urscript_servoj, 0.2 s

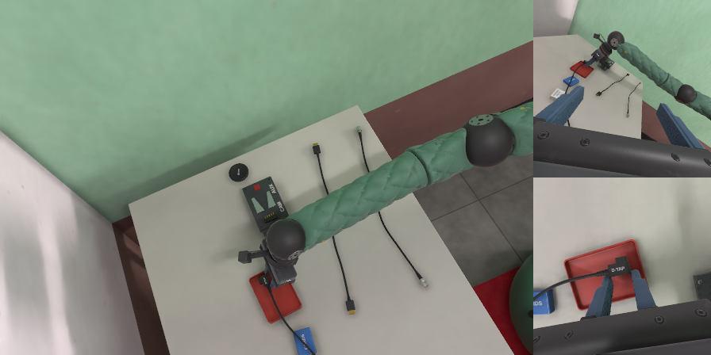R joints 75 -19 -61 31 -128 75 7, 998 337 44, 26 20 -95, 62 -79 0, 29. L joints -16 53 45 119 -63 65 -20, 571 576 273, 67 -72 -21, -63 -69 35, 110. Torso joints 591. Camera 720 614 1240, 27 -40 -88, -95 -28 -17
servoj([1.3153, -0.3234, -1.0683, 0.5413, -2.2347, 1.3024, 0.1201]) # right
rq_move(188) # right
servoj([-0.2754, 0.9194, 0.7864, 2.0717, -1.1068, 1.1340, -0.3462]) # left
rq_move(0) # left
set_torso([0.591])

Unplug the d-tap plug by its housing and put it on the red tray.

servoj([1.3069, -0.3182, -1.0723, 0.5524, -2.2369, 1.3002, 0.1258]) # right
rq_move(254) # right
servoj([-0.2748, 0.9200, 0.7852, 2.0714, -1.1067, 1.1335, -0.3463]) # left
